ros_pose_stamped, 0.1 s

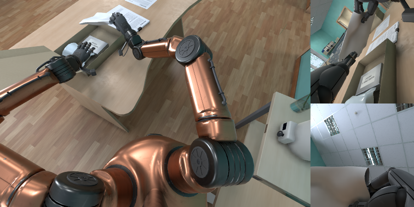R 751 6 950, 89 38 -25, 20 17 97, 0, tips 13 31 106, 17 45 106, 4 42 107, -11 38 102. L 591 161 869, 34 -7 -94, -91 21 -35, 24, tips 47 -88 62, 23 -121 81, 4 -128 86, -15 -122 82. Camera 41 -16 1402, 43 -12 -90, -26 -97 0
right_pose: {position: {x: 0.7513, y: 0.0065, z: 0.9496}, orientation: {x: 0.409, y: 0.676, z: 0.497, w: 0.360}}
right_gripper: {position: 0.0000}
right_thumb: {thumb_x: 0.0125, thumb_y: 0.0309, thumb_z: 0.1058}
right_index: {index_x: 0.0173, index_y: 0.0446, index_z: 0.1059}
right_middle: {middle_x: 0.0035, middle_y: 0.0416, middle_z: 0.1070}
right_ring: {ring_x: -0.0110, ring_y: 0.0383, ring_z: 0.1023}
left_pose: {position: {x: 0.5914, y: 0.1613, z: 0.8689}, orientation: {x: -0.614, y: 0.769, z: -0.136, w: 0.111}}
left_gripper: {position: 0.0244}
left_thumb: {thumb_x: 0.0467, thumb_y: -0.0876, thumb_z: 0.0621}
left_index: {index_x: 0.0229, index_y: -0.1208, index_z: 0.0815}
left_middle: {middle_x: 0.0036, middle_y: -0.1285, middle_z: 0.0861}
left_ring: {ring_x: -0.0146, ring_y: -0.1217, ring_z: 0.0822}

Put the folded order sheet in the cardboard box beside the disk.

right_pose: {position: {x: 0.7699, y: 0.0284, z: 0.9465}, orientation: {x: 0.413, y: 0.688, z: 0.480, w: 0.354}}
right_thumb: {thumb_x: 0.0132, thumb_y: 0.0413, thumb_z: 0.1029}
right_index: {index_x: 0.0170, index_y: 0.0405, index_z: 0.1046}
right_middle: {middle_x: 0.0038, middle_y: 0.0373, middle_z: 0.1049}
right_ring: {ring_x: -0.0110, ring_y: 0.0382, ring_z: 0.1022}
left_pose: {position: {x: 0.5914, y: 0.1612, z: 0.8689}, orientation: {x: -0.614, y: 0.769, z: -0.136, w: 0.111}}
left_gripper: {position: 0.0242}
left_thumb: {thumb_x: 0.0469, thumb_y: -0.0878, thumb_z: 0.0623}
left_index: {index_x: 0.0225, index_y: -0.1205, index_z: 0.0817}
left_middle: {middle_x: 0.0035, middle_y: -0.1286, middle_z: 0.0860}
left_ring: {ring_x: -0.0147, ring_y: -0.1216, ring_z: 0.0823}
